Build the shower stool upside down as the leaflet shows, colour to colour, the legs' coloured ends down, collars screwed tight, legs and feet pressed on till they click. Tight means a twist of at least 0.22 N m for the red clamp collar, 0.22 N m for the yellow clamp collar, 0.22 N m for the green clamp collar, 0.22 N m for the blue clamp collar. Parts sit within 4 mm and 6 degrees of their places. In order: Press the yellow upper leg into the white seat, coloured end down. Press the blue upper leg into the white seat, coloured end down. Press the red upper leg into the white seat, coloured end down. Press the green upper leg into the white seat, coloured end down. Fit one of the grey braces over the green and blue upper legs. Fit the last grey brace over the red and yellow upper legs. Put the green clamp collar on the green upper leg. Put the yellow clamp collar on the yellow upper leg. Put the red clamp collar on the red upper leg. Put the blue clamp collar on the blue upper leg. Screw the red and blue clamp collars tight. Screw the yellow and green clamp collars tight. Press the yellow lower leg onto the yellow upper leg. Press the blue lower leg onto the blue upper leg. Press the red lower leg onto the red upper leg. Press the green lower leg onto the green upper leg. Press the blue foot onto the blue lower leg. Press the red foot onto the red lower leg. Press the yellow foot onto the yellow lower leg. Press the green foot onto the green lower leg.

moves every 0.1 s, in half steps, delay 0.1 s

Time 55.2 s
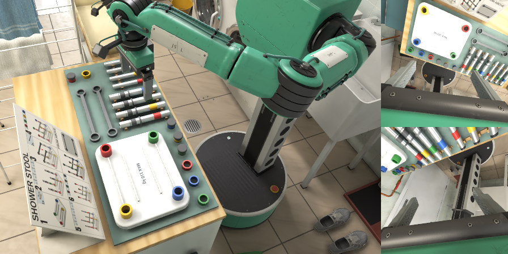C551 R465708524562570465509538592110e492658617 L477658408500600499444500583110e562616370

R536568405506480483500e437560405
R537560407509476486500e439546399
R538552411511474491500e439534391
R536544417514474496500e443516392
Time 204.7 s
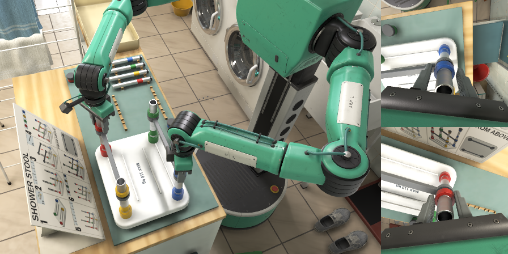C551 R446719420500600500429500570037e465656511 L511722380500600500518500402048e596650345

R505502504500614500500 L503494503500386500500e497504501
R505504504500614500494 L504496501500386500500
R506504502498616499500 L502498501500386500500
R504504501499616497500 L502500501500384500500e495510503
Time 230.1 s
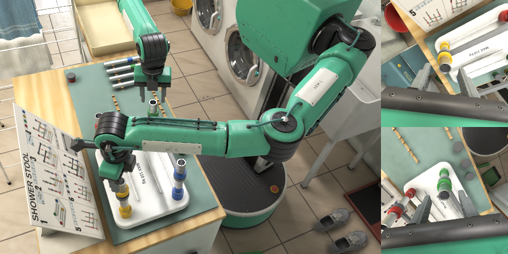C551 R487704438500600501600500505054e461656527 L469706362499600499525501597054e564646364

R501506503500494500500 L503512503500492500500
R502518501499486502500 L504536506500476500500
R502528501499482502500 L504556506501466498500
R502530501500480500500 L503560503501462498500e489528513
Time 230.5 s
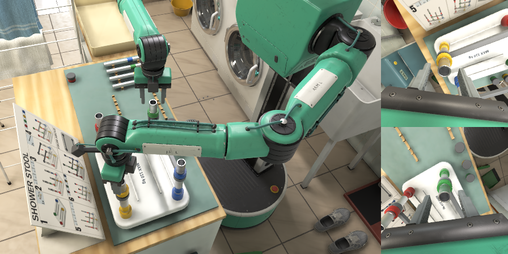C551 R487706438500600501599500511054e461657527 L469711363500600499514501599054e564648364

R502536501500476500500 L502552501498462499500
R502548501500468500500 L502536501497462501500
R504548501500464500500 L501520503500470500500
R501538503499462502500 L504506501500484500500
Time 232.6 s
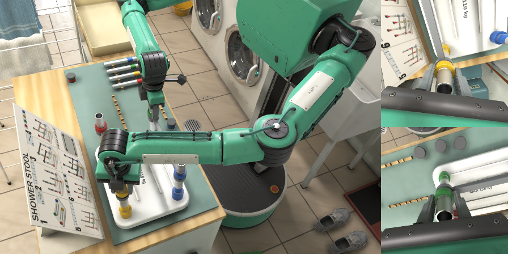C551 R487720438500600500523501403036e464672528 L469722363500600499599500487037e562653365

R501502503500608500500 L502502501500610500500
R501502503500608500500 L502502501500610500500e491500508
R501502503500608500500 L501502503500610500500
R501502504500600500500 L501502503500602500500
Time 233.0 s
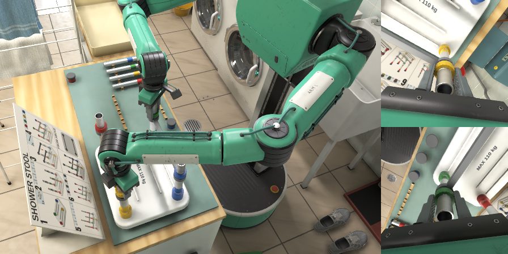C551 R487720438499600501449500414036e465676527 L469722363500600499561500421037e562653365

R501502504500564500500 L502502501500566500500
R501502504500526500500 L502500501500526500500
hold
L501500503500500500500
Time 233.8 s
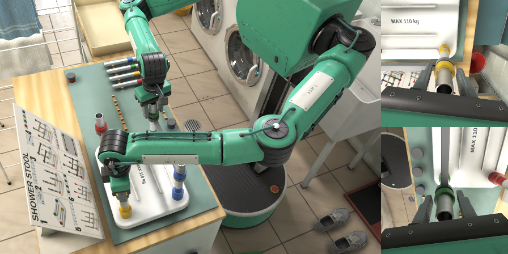C551 R487720438500600501422500437048e466678527 L469722363500600500528500404048e562654365

R504494501500384500500 L504494501500386500500
R504496501500386500500 L504496501500384500500e494502506
R502496501499386502500 L501498503500384500500
R502496501498386499500 L501496503500386500500
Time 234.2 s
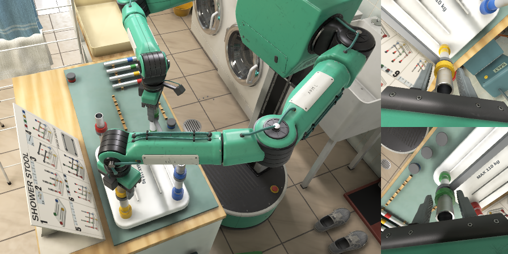C551 R488720438500600501491501400048e464673527 L469722363500600500589500454048e563653365

R502498501500384500500 L503498503500386500500
R502498501500384500500 L504498501500384500500e489502507
R502498501500386500500 L502498501500384500500
R501498503500386500500 L502498501500386500500
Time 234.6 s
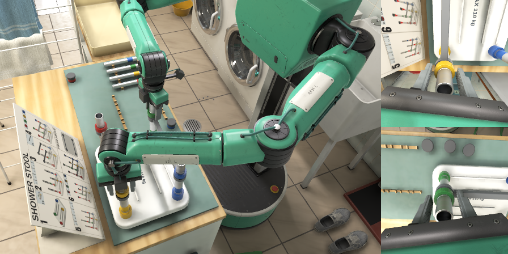C551 R488720438500600501567501426048e463669527 L469722363500600500594501534048e563654365

R501500503500386500500 L503498503500386500500e489502507
R502498501498384499500 L504498501501386498500
R502498501498386499500 L502496501500386500500
R502498501499386502500 L501498503500384500500
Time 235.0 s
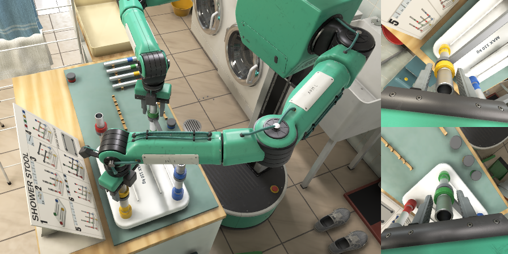C551 R487720438500600501600500499048e462665527 L469722362500600499540501592048e563653365

R502496501499386502500 L504498501500384500500e491504508
R502498501500384500500 L504498501500386500500
R501498503500384500500 L504498501500386500500e494500506
R501500503500386500500 L503500503500384500500
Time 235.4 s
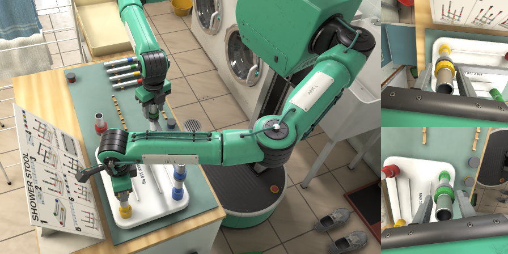C551 R487719438500600501569500572048e462661527 L469721362500600499460501592048e563654365

R502498501500386500500 L501498503500384500500
R502498501500386500500 L502498501500386500500e491500508
R504498501499384502500 L504498501500386500500
R502498501499384502500 L504496501500386500500
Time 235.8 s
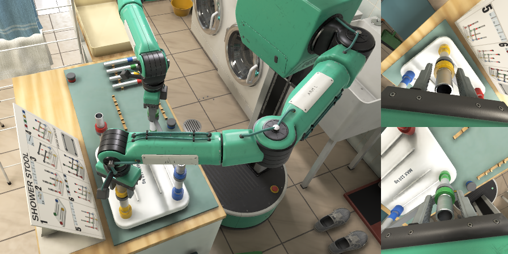C551 R487720438500600501495499600048e461659527 L469722363500600499406500533048e563654365

R502496501500386500500 L503496503500386500500
R502498501500386500500 L502498501500384500500e493504508
R503498503500386500500 L501498503500384500500
R501498503499384502500 L501498503500384500500
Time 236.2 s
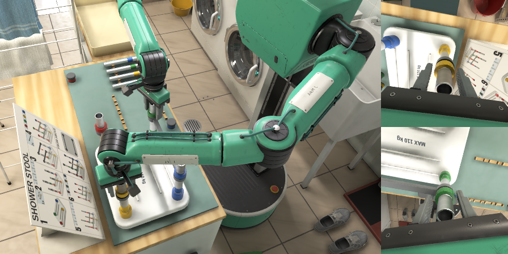C551 R487720438500600500423500564048e461656527 L469721363500600500412500453048e563655365

R502498501499392502500 L503498503500394500500e494504506
R502498501500430500500 L504498501500432500500
L502498501499472502500
hold
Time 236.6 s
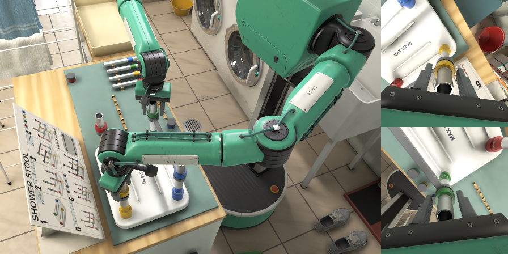C551 R487720438500600500400500499048e460654526 L469721363500600500463500407048e563655365

hold
R501500503500546500483 L504498501498546499483
R501500503500590500500 L504498501498592499500
R501500503500612500500 L504498501500614500500e494498506
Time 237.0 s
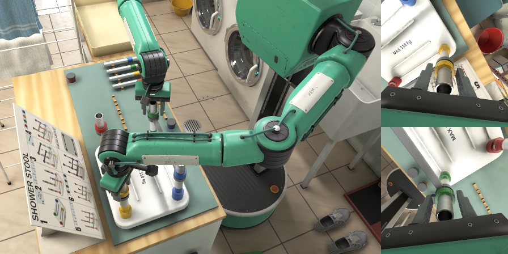C551 R487720438500600500400500508047e461655526 L469722363500600499455499411037e563655365

R503500503502614501500 L504498501500614500500
R503500503500616500500 L504498501500616500500
R503500503500616500500e503510499 L504498501500616500500e489500507
R503500503500614500500 L502498501500614500500
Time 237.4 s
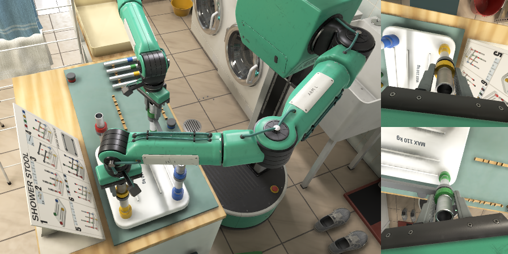C551 R487720438500600500437500578037e461657527 L469722363500600500404499472037e563655365

R504500501501614498500 L502498501500614500500
R504500501501614498500 L502498501498616499500e491500509
R504500501500616500500 L502498501500616500500
R504500501500616500500 L502498501500614500500
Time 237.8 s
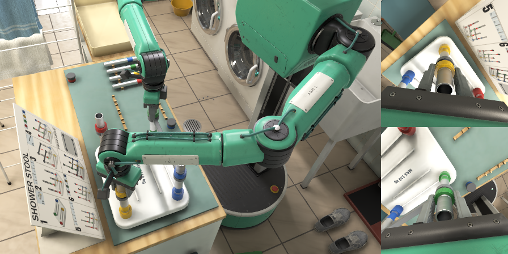C551 R487720438499600501514500599037e461660527 L469722363500600500414500551037e563654365

R504500501500614500500 L502498501500614500500e493498508
R504502501500614500500 L502498501500616500500
R504502501498614499500 L502498501500616500500
R502502501498614499500e503512497 L502498501500614500500
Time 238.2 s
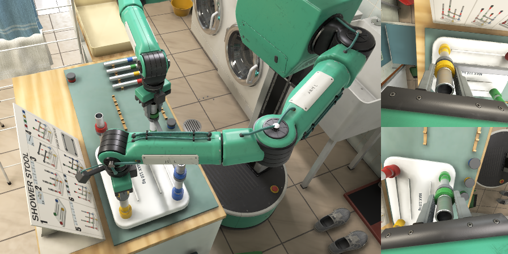C551 R487720438499600501582500557037e462663527 L469722363500600500479500598037e562654365

R502502501500614500500 L501498503500614500500
R502502501500616500500 L501498503500616500500e491494508
R502502501498616499500 L501498503500616500500
R502502501498614499500 L501498503500616500500
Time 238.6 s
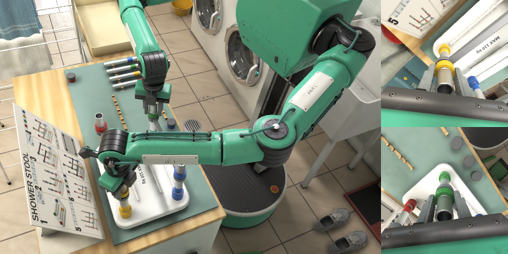C551 R487720438499600501598501479037e462666527 L469722363500600499557500582037e562654365

R502502501500614500500 L501498503500614500500
R502502501500616500500 L501498503500614500500e496500507
R501502503498616499500 L503498503500614500500
R501502503498614499500 L503498503500616500500
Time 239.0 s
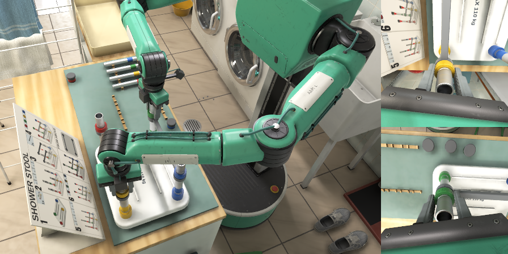C551 R487720438499600501551501414037e463670527 L469722362500600499599500514037e562653365

R501502503500614500500 L503498503500616500500e492500506
R501502503500616500500 L503498503501616498500
R501502503500616500500 L504498501501614498500
R501502503500614500500 L504498501501614498500
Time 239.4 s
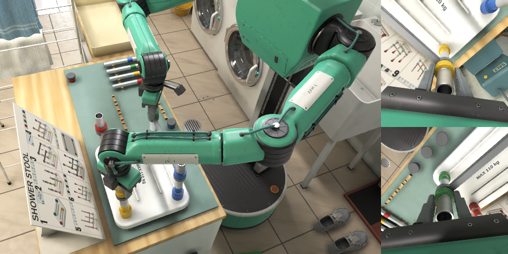C551 R487720438500600501472501404037e465675527 L469722363500600499577499437037e562653365

R501502504500608500500 L504498501501608498500e491502509
R501502504499570502500 L504498501500570500500
L504498501500528500500
R501502504500504500500
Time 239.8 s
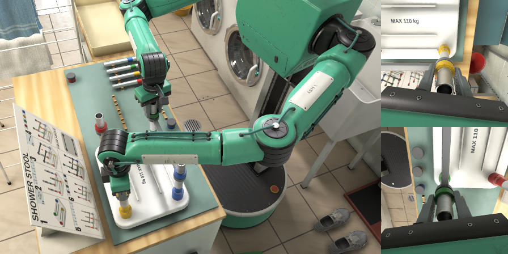C551 R487720438500600501417500444037e466679527 L469722363500600499519499402037e562653365

hold
hold
R501500503502454501511 L504496501500454500511
R501500503502408501500 L504496501500408500500e489502507
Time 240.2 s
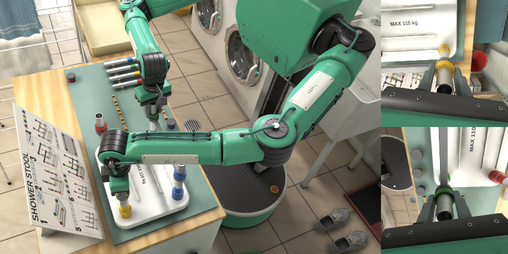C551 R487720438500600501417500444037e467679527 L469722363500600499518499402037e562653365

R502500501500386500500 L504498501500384500500
R502498501500384500500 L501498503498384499500
R502498501500384500500 L501498503500386500500e489500509
R502496501500386500500 L501496503500386500500
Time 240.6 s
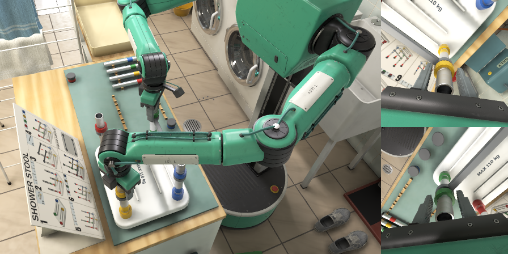C551 R488720438499600501483501402048e465675527 L469722363500600499584499445048e563654365

R502496501500386500500 L504496501500384500500
R502498501500386500500 L504498501498384499500
R502498501500384500500 L502498501498386499500e491500509
R502498501500384500500 L501498503500386500500
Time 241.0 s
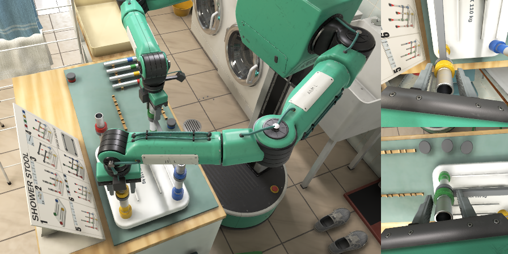C551 R488720438499600501560501420048e463670527 L469722363500600499597500524048e562654365

R501498503500386500500 L501498503499386502500
R501498503500386500500 L504498501500386500500
R502498501500386500500 L504498501500386500500e496502507
R502498501500384500500 L504498501500384500500
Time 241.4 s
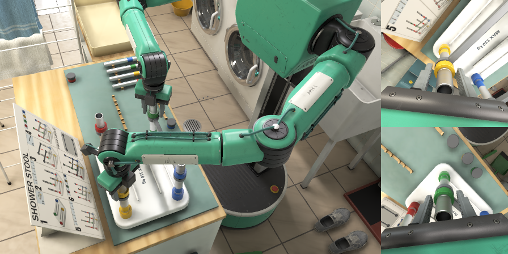C551 R487720438499600501599501490048e462666527 L469722363500600499549500587048e562654365

R502498501500384500500 L504498501498384499500
R502498501500386500500 L501498503500386500500e493502508
R502498501500386500500 L501498503500386500500
R502498501500386500500 L502498501500386500500
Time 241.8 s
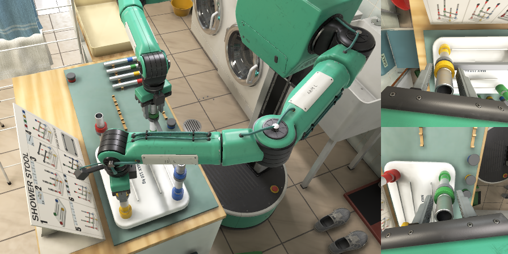C551 R487720438499600501575500566048e462663527 L469722363500600499470501595048e562654365

R501498503500386500500 L504498501500386500500
R501498503502384501500 L504498501497386501500e492504506
R504498501502384501500 L503498503497384501500
R504498501500384500500 L503498503500384500500e491500508
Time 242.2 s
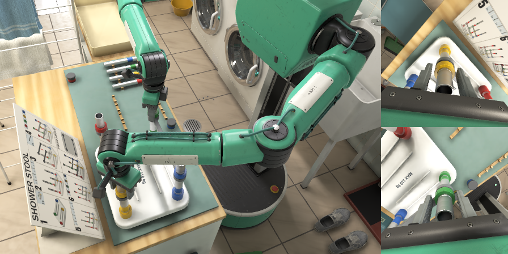C551 R487720438499600501503499600048e461659527 L469722363500600499410501543048e563655365

R502498501500386500500 L504498501500386500500
R499498502500386500500 L502496501499386502500
R502498501500386500500 L501498503499386502500e494504506
R502498501500386500500 L504498501500384500500
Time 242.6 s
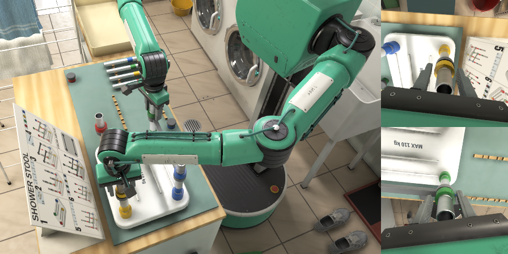C551 R487720438499600501429499570048e461657526 L469722363500600499407500463048e563655365

R502498501502384501500 L504498501500384500500
R501498503502392501500 L503498503500392500500
R502498501500430500500 L502498501500432500500e491500508
L501496503499474502500
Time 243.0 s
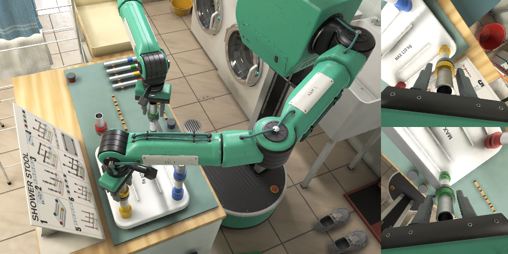C551 R487720438500600501400500500048e461654526 L469722363501600499460500408048e563656365

L502496501
L504498501500500500500
hold
hold
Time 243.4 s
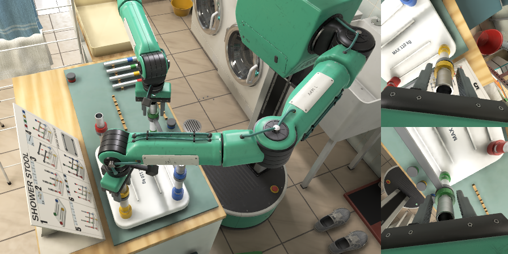C551 R487720438500600501400500496048e461654526 L469722362500600499464499407048e563655365

R501500503500546500484 L501500504500546500483
R501500504500590500500 L501500504500592500500
R501500504500612500500 L501498503500614500500e493498508
R503500503500614500500 L504498501500614500500
